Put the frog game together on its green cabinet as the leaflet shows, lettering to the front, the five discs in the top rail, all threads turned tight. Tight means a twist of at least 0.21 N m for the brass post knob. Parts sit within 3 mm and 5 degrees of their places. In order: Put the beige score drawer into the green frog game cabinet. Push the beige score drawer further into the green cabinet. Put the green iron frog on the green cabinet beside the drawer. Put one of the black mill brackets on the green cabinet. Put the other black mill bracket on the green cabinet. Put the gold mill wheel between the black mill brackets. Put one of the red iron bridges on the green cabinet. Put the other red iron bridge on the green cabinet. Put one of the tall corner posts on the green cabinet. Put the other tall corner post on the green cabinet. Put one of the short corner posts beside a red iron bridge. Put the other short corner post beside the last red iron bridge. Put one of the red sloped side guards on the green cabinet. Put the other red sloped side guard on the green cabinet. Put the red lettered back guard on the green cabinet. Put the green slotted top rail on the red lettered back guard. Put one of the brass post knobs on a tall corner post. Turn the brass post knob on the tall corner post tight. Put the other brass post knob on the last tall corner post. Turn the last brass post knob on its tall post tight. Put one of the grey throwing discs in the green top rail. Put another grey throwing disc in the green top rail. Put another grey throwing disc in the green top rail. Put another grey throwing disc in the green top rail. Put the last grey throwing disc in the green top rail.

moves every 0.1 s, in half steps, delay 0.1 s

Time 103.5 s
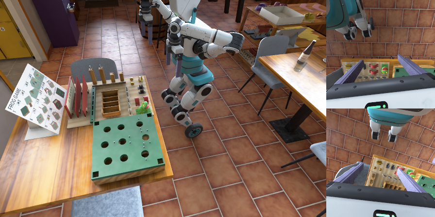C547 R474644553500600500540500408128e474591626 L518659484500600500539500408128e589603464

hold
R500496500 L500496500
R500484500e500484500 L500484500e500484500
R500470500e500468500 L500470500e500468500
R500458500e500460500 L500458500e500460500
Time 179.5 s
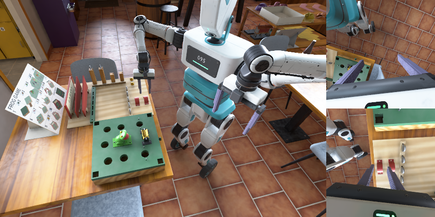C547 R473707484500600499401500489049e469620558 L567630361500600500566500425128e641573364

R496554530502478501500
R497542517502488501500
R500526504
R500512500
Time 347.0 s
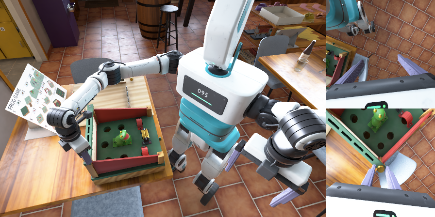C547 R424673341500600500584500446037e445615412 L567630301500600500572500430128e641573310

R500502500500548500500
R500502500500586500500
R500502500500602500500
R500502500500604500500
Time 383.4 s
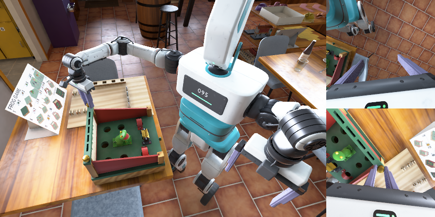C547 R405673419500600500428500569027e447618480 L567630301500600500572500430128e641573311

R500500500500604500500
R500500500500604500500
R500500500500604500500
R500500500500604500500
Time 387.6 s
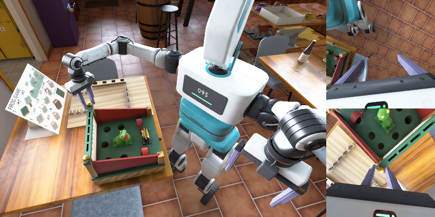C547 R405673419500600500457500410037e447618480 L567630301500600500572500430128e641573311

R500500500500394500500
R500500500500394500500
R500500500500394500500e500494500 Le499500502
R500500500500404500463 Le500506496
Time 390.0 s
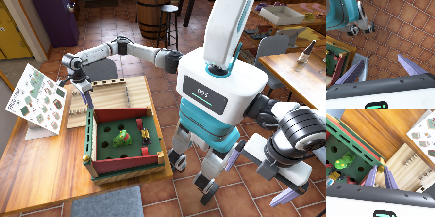C547 R405674419500600500443500582027e447619480 L567630301500600500572500430128e641574310

R500500500500604500500e501496498
R500500500500604500500
R500500500500604500500
R500500500500604500500
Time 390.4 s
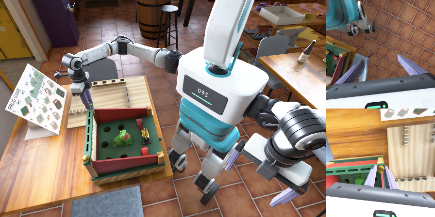C547 R405674419500600500520500598027e447618480 L567630301500600500572500430128e641573310

R500500500500604500500
R500500500500604500500
R500500500500604500500e500494500 Le499500502
R500500500500604500500
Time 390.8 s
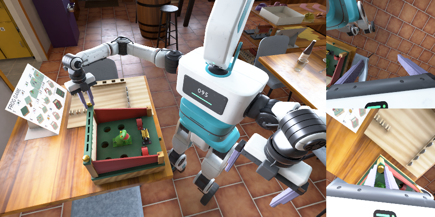C547 R405674419500600500584500554027e447618480 L567630301500600500572500430128e641573310

R500500500500604500500
R500500500500598500510
R500500500500564500500
R500500500500528500500
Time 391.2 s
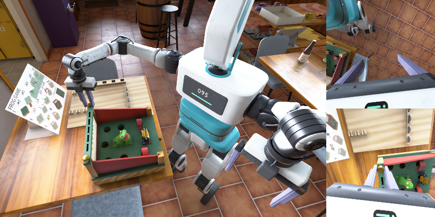C547 R405674419500600500599500484027e447618480 L567630301500600500572500430128e641573310

hold
hold
hold
hold
R500500500500456500500
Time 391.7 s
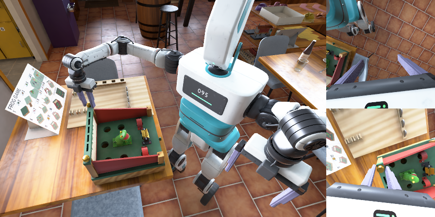C547 R405674419500600500597500477037e447618480 L567630301500600500572500430128e641573310

R500500500500410500500
R500500500500396500500
R500500500500394500500
R500498500500394500500e501494498
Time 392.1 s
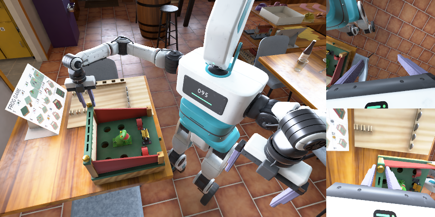C547 R405674419500600500592500540037e447619480 L567630301500600500572500430128e641573310

R500500500500394500500
R500500500500394500500
R500500500500396500500
R500500500500396500500
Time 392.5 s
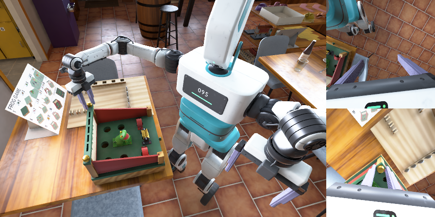C547 R405674419500600500534500594037e447618480 L567630301500600500572500430128e641573310

R500500500500394500500
R500500500500394500500
R500500500500394500500
R500500500500394500500
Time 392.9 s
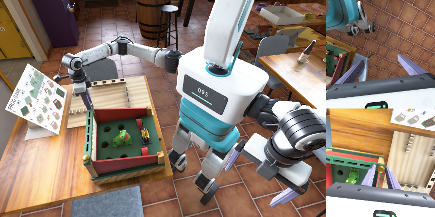C547 R405674419500600500455500589037e447619480 L567630301500600500572500430128e641573310

R500500500500396500500e502494501 Le499500502
R500500500500396500500
R500498500498394499500
R500500500500394500500
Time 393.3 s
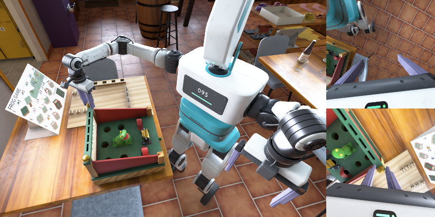C547 R405673419500600500404500529037e447618480 L567630301500600500572500430128e641573311

R500502500500396500500
R500500500500396500500
R500500500500394500500
R500500500500394500500
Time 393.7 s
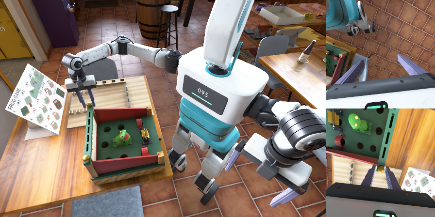C547 R405673419500600500413500451037e447618480 L567630301500600500572500430128e641573311

R500500500501394498500
R500500500500394500500e498494499 Le499500502
R500500500500396500500
R500498500500396500500
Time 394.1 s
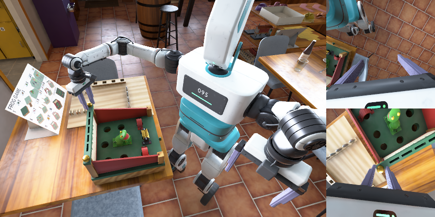C547 R405674419500600500476500403037e447618480 L567630301500600500572500430128e641573311

R500500500500394500500
R500500500500394500500
R500500500500404500463
R500502500500444500500
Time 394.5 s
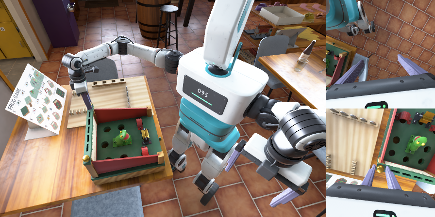C547 R405673419500600500553500415037e447618480 L567630301500600500572500430128e641573311

R500502500500494500500
R500502500500548500500
R500502500500586500500
R500502500500602500500
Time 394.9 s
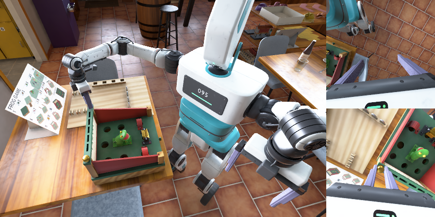C547 R405674419500600500544500410027e447619480 L567630301500600500572500430128e641573311

R500502500500604500500e500494500 Le502500501
R500502500500604500500
R500502500500604500500
R500502500500604500500
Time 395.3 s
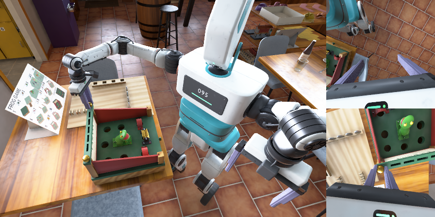C547 R405674419500600500467500406027e447618480 L567630301500600500572500430128e641573311

R500502500500604500500
R500502500501604498500
R500502500501604498500
R500502500500604500500
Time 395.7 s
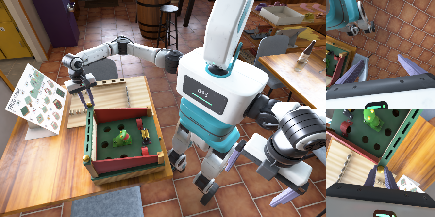C547 R405674419500600500409500458027e447619480 L567630301500600500572500430128e641573311

R502502501500604500500e502496501
R500502500500604500500
R500502500501604498500
R500500500501604498500
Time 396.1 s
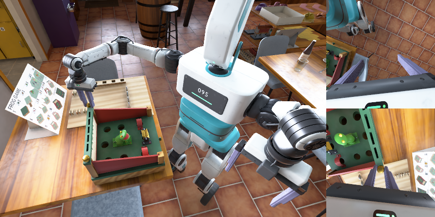C547 R405674419500600500407500536027e447618480 L567630301500600500572500430128e641572311

R500500500500604500500
R500500500500604500500
R500500500500604500500
R500500500500604500500e501494503 Le499500502
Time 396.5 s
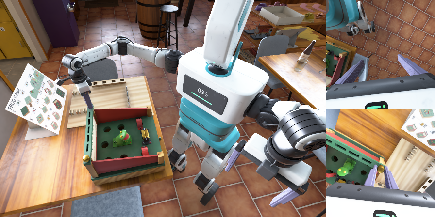C547 R405674419500600500461500592027e447619480 L567630301500600500572500430128e641573311

R500500500500604500500 Le499508497
R500500500500604500500
R500500500500604500500
R500500500500604500500
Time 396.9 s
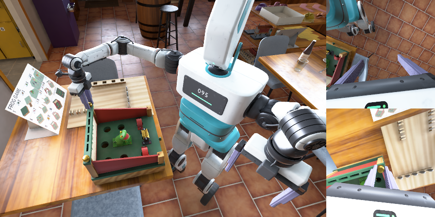C547 R405674419500600500539500592027e447618480 L567630301500600500572500430128e641574310

R500500500500604500500
R500500500500604500500
R500500500500604500500e500494500
R500500500500604500500
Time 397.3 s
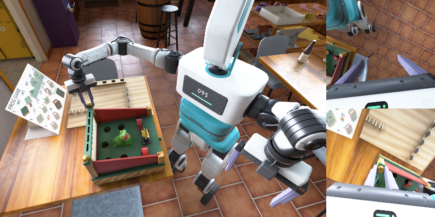C547 R405674419500600500593500536027e447618480 L567630301500600500572500430128e641573310

R500500500500596500510
R500500500500564500500
R500500500500528500500
R500500500500508500500
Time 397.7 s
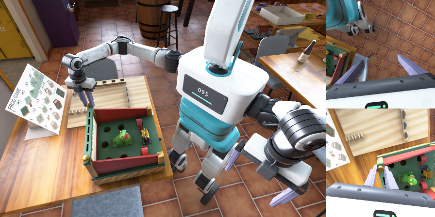C547 R405674419500600500598500479035e447618480 L567630301500600500572500430128e641573310

hold
hold
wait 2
R500500500500454500500
R500500500500408500500
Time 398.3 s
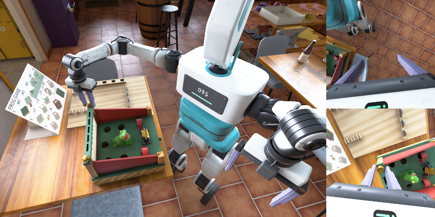C547 R405674419500600500598500482037e447618480 L567630301500600500572500430128e641573310

R500500500500394500500
R500500500500392500500
R500500500500390500500
R500500500500392500500
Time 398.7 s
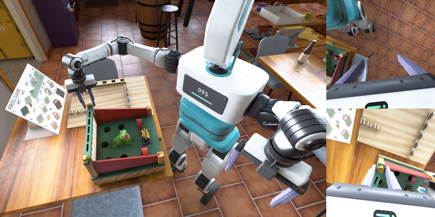C547 R405674419500600500580500559037e447619480 L567630301500600500572500430128e641573310

R500500500500392500500e502494501 Le499500502
R500500500500392500500
R500498500500392500500
R500500500500392500500
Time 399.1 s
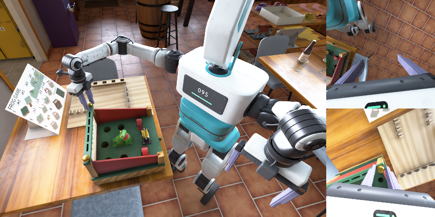C547 R405674419500600500510500599037e447618480 L567630301500600500572500430128e641573310

R500500500498392499500
R500500500498392499500
R500500500500392500500
R500500500500392500500
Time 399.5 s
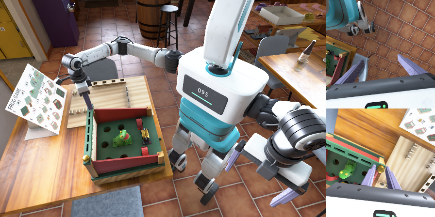C547 R405674419500600500433500574037e447619480 L567630301500600500572500430128e641573310

R500500500500392500500
R500500500500392500500e501494503 Le499500502
R500500500500392500500
R500500500498392499500
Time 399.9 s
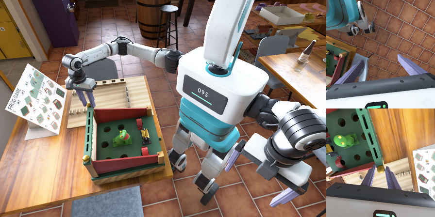C547 R405674419500600500400500501037e447618480 L567630301500600500572500430128e641573311

R500502500498392499500
R500500500500392500500
R500500500500392500500
R500500500500392500500
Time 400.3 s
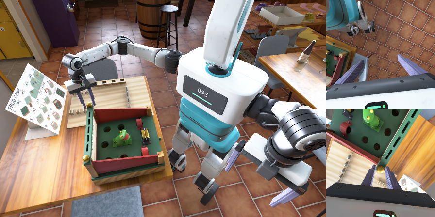C547 R405674419500600500432500426037e447618480 L567630301500600500572500430128e641573311

R500500500500392500500
R500500500500390500500
R500500500500390500500e500494500 Le499500502
R500500500500400500463
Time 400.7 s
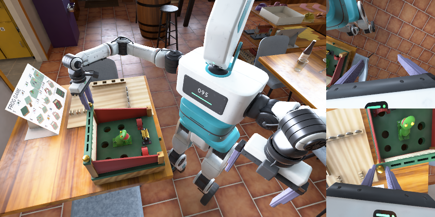C547 R405674419500600500510500400037e447618480 L567630301500600500572500430128e641573311

R500500500500444500500
R500502500500496500500
R500500500500548500500
R500500500502588501500
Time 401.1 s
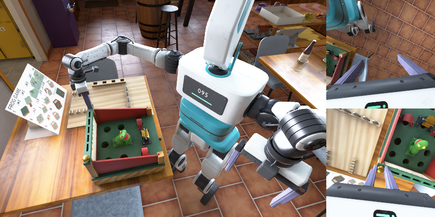C547 R405674419500600500536500407027e447618480 L567630301500600500572500430128e641573311

R500500500502606501500
R500500500500610500500
R499500502500608500500
R499500502500608500500
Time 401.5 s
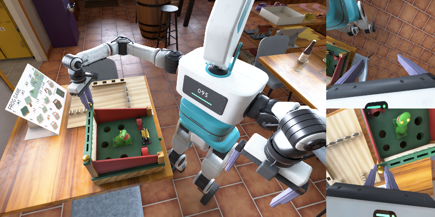C547 R405674419500600500458500409027e447619480 L567630301500600500572500430128e641573311

R500500500500608500500e500494500 Le502500501
R500500500500608500500
R500500500500608500500
R500500500501608498500
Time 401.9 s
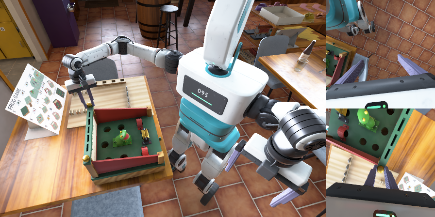C547 R405674419500600500405500470027e447618480 L567630301500600500572500430128e641573311

R500500500501608498500
R502500501500608500500
R502500501500608500500
R502500501500608500500
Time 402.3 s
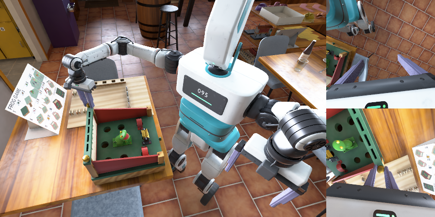C547 R405674419500600500413500550027e447619480 L567630301500600500572500430128e641573311

R500500500501608498500e499496497
R500500500501608498500 Le500504496
R500500500500610500500
R502500501500606500500
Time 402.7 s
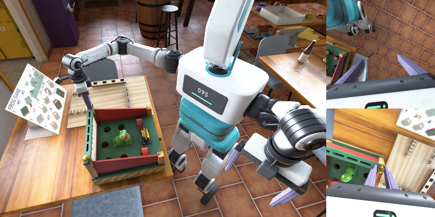C547 R405674419500600500479500598027e447619480 L567630301500600500572500430128e641573310

R500500500500586500500e500494500 Le502500501
R500500500500568500500
R500500500500560500500
R500498500500562500500
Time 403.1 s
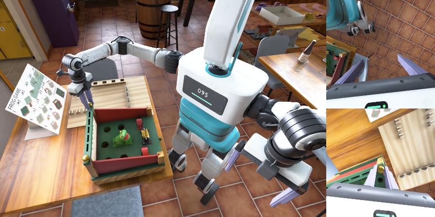C547 R405674419500600500539500592027e447618480 L567630301500600500572500430128e641573310

R500498500500572500500
R500500500500578500500
R500500500500568500500
R500500500500550500500
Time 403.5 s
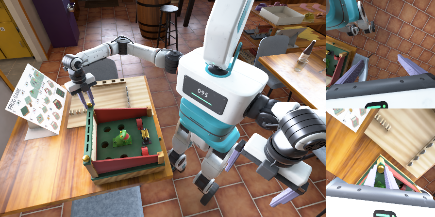C547 R405674419500600500579500561028e447618480 L567630301500600500572500430128e641573310

R500500500500532500500
R500500500500520500500
R500500500500512500500
hold
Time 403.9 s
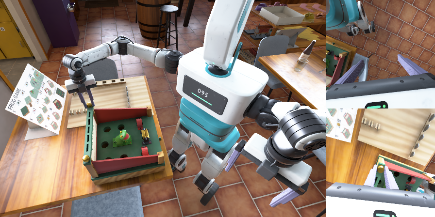C547 R405674419500600500591500542027e447618480 L567630301500600500572500430128e641573310

hold
R500500500500500500515
hold
hold
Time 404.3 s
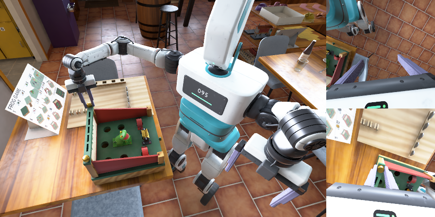C547 R405674419500600500591500541037e447618480 L567630301500600500572500430128e641573310

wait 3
R500500500500500500460
R500500500500500500460
R500500500500500500460
hold
R500500500500500500464
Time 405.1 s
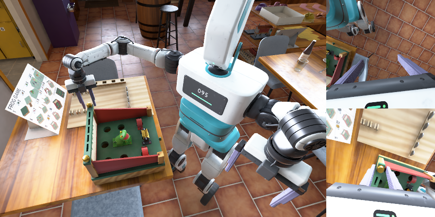C547 R405674419500600500591500541027e447618480 L567630301500600500572500430128e641573310

hold
R500500500500508500500
R500500500500526500500
R500500500500536500500
